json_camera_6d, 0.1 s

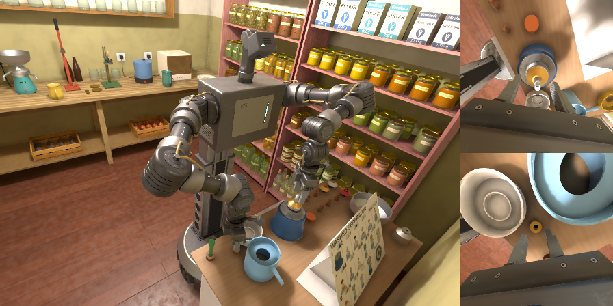R 20 340 896, 0 82 57, 19 56 -81, 35. L 275 165 950, -10 83 55, 7 56 -83, 60. Base. Camera 1685, 11 -83 -55
{"right": {"position": [0.020, 0.340, 0.896], "rotation": [0.982, -0.103, 0.156, 0.186, 0.560, -0.807], "gripper": 0.035}, "left": {"position": [0.275, 0.165, 0.950], "rotation": [0.992, 0.049, 0.115, 0.068, 0.555, -0.829], "gripper": 0.060}, "base": [0.000, 0.000, 0.000]}

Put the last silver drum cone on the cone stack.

{"right": {"position": [0.021, 0.339, 0.896], "rotation": [0.982, -0.102, 0.156, 0.186, 0.559, -0.808], "gripper": 0.035}, "left": {"position": [0.304, 0.131, 0.959], "rotation": [0.992, 0.050, 0.115, 0.068, 0.557, -0.828], "gripper": 0.060}, "base": [0.000, 0.000, 0.000]}
